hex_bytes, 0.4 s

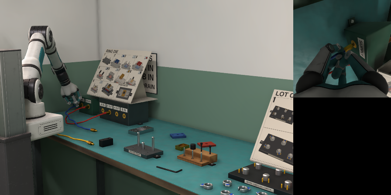R -430 477 2411, 31 91 26, 83 -13 -54, 2, tips 0 -5 142, -22 7 85, -6 2 131, -8 14 144, 14 6 110. Base. Camera 531, 0 18 98, 100 1 0

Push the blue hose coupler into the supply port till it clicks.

8467C180B800800800FFF800800800800800800800800800800800800800800800800800800
